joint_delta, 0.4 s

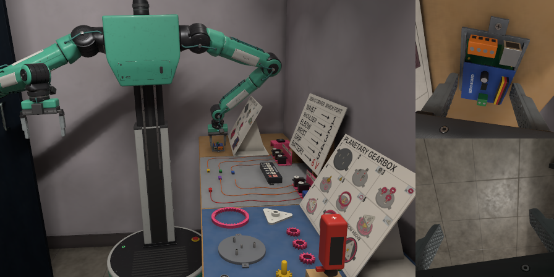R joints 30 62 -37 122 -112 99 -135, 455 -350 289, 0 0 -100, 0 100 0, 110. L joints -30 70 -83 118 -5 -51 -95, -163 370 30, -33 5 -94, -12 -99 -1, 66. Torso joints 849. Base. Camera 1675 65 563, -96 13 -26, 14 99 -3

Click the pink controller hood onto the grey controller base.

R500500500499500500500500 L490520498530487489511500 B500500500
